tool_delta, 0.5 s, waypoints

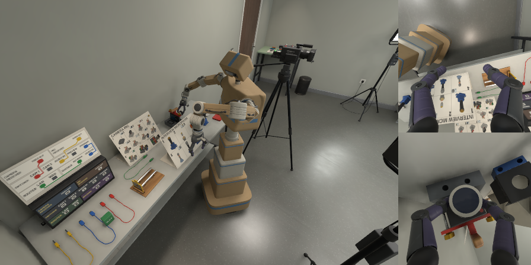R -206 1099 1687, -26 63 -73, 72 -38 -58, 50, tips 0 -32 145, 0 34 146. L -11 835 852, 0 100 0, -70 0 -71, 73, tips 0 45 146, 0 -45 147. Base. Camera 2033, 0 63 78, 100 0 0

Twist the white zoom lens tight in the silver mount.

R499500501500500500513t500493501i500506500 L500501500500500500501t500500500i500500500 B500500500
